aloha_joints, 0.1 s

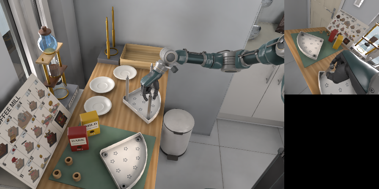R joints 21 42 -14 89 65 -67 -10, 557 -252 166, -11 23 -97, 93 38 -2, 12, tips 15 28 124, 15 66 125, 6 43 73, -10 40 65, -21 39 59. Torso joints 895. Base. Camera 603 607 993, 0 -73 -69, -100 -4 5
[0.365, 0.725, -0.251, 1.549, 1.132, -1.173, -0.166, 0.12, 0.015, 0.028, 0.124, 0.015, 0.066, 0.125, 0.006, 0.043, 0.073, -0.010, 0.040, 0.065, -0.021, 0.039, 0.059, 0.895, 0.000, 0.000, 0.000]

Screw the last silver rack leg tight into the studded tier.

[0.540, 0.693, -0.325, 1.311, 1.367, -1.362, -0.669, 0.12, 0.015, 0.028, 0.124, 0.015, 0.066, 0.125, 0.006, 0.044, 0.074, -0.010, 0.040, 0.066, -0.021, 0.039, 0.059, 0.895, 0.000, 0.000, 0.000]
